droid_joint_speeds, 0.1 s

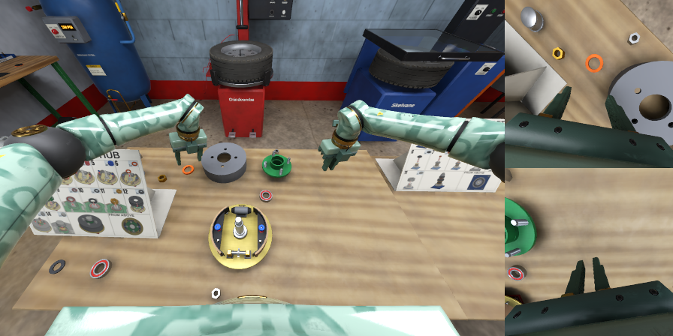R joints 89 43 -102 81 -118 87 4, 535 -283 107, 0 0 -100, 16 -99 0, 16. L joints 85 27 -93 69 -142 109 37, 566 237 115, -1 25 -97, 48 -85 -23, 64. Torso joints 370. Base. Head 0 50. Camera 132 0 582, 64 0 -77, 0 -100 0

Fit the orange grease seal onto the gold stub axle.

[0.00, 0.01, 0.00, 0.00, 0.00, 0.00, 0.00, 0.86, -0.01, -0.25, -0.24, -0.61, 0.01, -0.19, 1.55, 0.42, 0.000, 0.000, 0.000, 0.00, 0.00, 0.00]
